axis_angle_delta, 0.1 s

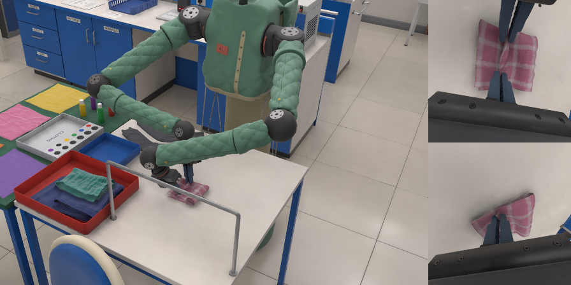R 636 76 24, 35 35 -87, -6 93 35, 5. L 719 74 25, -35 36 -87, 7 93 36, 3. Base. Camera 1940 863 1242, -74 -38 -56, -48 87 4

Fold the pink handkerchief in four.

right position: 0.0 -0.3 -0.1; rotation: -0.99 0.04 -0.11 4.5; gripper: 0.9
left position: 0.0 -0.2 0.0; rotation: -0.97 0.03 0.24 4.2; gripper: 0.9
base: 0.0 0.0 0.0
